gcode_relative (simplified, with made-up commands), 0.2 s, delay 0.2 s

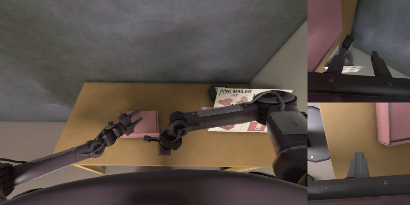R 313 -46 123, 19 14 -97, 98 -9 17, 0. L 480 59 162, 66 -73 -20, 39 11 91, 50. Base. Camera 118 6 804, 57 -4 -82, -7 -100 1

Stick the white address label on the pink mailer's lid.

T1 G91 G1 X0.8 Y-0.5 Z-0.4
T2 G91 G1 X0.9 Y-0.5 Z-0.4
M100 (base) 37.5 -40.0 -4.4
